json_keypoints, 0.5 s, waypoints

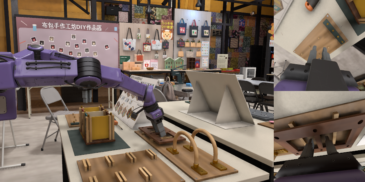R 727 -205 20, 37 -4 -93, 11 99 0, 39. L 503 254 118, 0 0 -100, -88 -48 0, 22. Base. Camera 143 -1082 363, 46 88 -14, 89 -46 0
{"right": {"points": [682.6, -199.6, 131.8, 723.6, -234.4, 20.5, 730.4, -175.4, 20.4]}, "left": {"points": [502.3, 254.7, 238.1, 484.6, 244.3, 118.0, 521.1, 264.4, 118.1]}, "base": [0.0, 0.0, 0.000]}

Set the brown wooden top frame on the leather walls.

{"right": {"points": [682.6, -199.7, 129.3, 725.8, -216.3, 18.0, 728.4, -193.6, 18.0]}, "left": {"points": [502.3, 254.7, 238.1, 484.5, 244.2, 118.0, 521.1, 264.3, 118.1]}}
